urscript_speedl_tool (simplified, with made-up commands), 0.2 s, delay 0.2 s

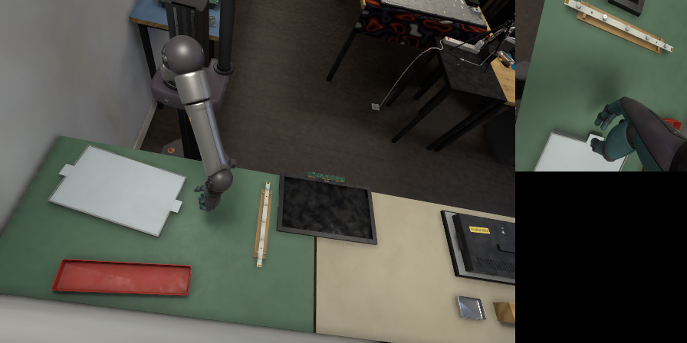R -65 952 387, -68 66 33, 55 75 -37, 21, tips 15 28 124, 23 65 125, 6 65 125, -10 40 66, -21 39 60. Base. Camera 1922, 15 87 46, 99 -16 0

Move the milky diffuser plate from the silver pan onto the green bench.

speedl(in_tool([-0.063, -0.034, -0.002, -0.19, -0.13, -0.26]), a=5)
rq_move(199)
set_thumb([0.000, 0.000, 0.000])
set_index([0.000, 0.000, 0.000])
set_middle([0.000, 0.000, 0.000])
set_ring([0.000, 0.000, 0.000])
set_little([0.000, 0.000, 0.000])
set_base([0.000, 0.000, 0.00])
